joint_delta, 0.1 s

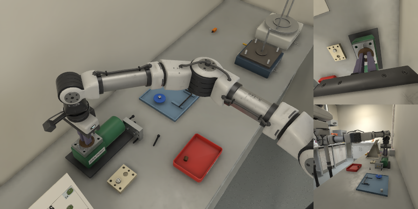R joints 13 92 -86 66 91 -96 -33, 839 218 109, -1 -1 -100, 100 -7 -1, 10. Torso joints 606. Base. Camera 379 533 866, 36 -55 -75, -82 -57 3

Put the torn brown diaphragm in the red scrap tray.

R500501501500501498500490 B500500500
